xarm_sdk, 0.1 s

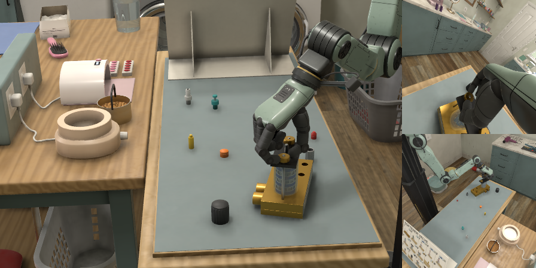R 547 327 142, 0 1 -100, 99 16 0, 12, tips 23 31 129, 24 73 131, 8 52 89, -13 49 79. Base. Camera 1059 1447 808, -26 -86 -44, -95 31 -3
arm.set_servo_cartesian([547.1, 326.9, 141.7, 179.9, -0.3, 99.4])
arm.set_gripper_position(88)
arm.move_thumb(22.6, 31.4, 128.6)
arm.move_index(24.0, 72.7, 131.3)
arm.move_middle(8.2, 52.0, 89.2)
arm.move_ring(-13.4, 48.5, 79.4)
base.move(0.0, 0.0, 0.0)

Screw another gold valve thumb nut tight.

arm.set_servo_cartesian([546.8, 327.2, 141.7, 179.9, -0.3, 93.5])
arm.set_gripper_position(0)
arm.move_thumb(23.1, 38.8, 126.1)
arm.move_index(25.5, 66.7, 127.3)
arm.move_middle(8.2, 52.0, 87.7)
arm.move_ring(-13.4, 48.5, 78.0)
base.move(-0.1, 0.0, 0.0)
